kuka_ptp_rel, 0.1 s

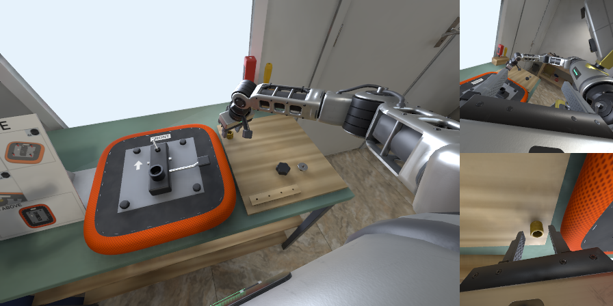R joints 64 38 -79 78 61 -63 31, 575 -212 48, 34 7 -94, -19 98 0, 48. L joints 2 44 48 122 -41 92 -24, 277 279 416, 21 -98 -7, -96 -22 17, 110. Torso joints 468. Base. Head -21 50. Camera 112 -28 517, 60 -23 -77, -36 -93 0

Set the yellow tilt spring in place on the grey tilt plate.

R: PTP_REL {A1 -0.26, A2 -0.14, A3 -0.06, A4 -0.11, A5 -0.24, A6 0.24, A7 0.14}
